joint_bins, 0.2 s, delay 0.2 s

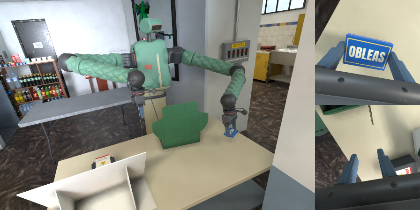R joints 104 41 -108 103 99 -79 -34, 784 -164 262, -2 0 -100, 100 5 -2, 39. L joints 64 54 -75 97 65 -83 80, 819 378 59, 12 10 -99, 60 -80 -1, 84. Torso joints 844. Base. Camera 1653 -168 676, -91 10 -39, 15 98 -10

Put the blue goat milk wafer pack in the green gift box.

128 128 128 128 128 128 128 90 132 127 131 136 130 119 134 172 128 128 128 128
